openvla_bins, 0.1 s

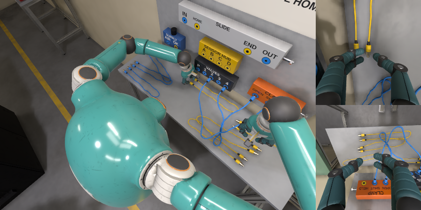R 341 110 605, 22 41 89, -69 -58 44, 24, tips 0 -21 145, 12 20 146, -12 20 147. L 201 -158 1055, 30 31 90, -67 74 -4, 20, tips 0 19 145, 12 -18 146, -12 -18 146. Base. Camera 1675, -13 -49 -86

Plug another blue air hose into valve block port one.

128 128 128 128 128 128 50 128 128 128 128 128 128 128 128 128 130 130 134 128 128 128 42 128 128 128 128 128 128 128 128 128 128 128 128
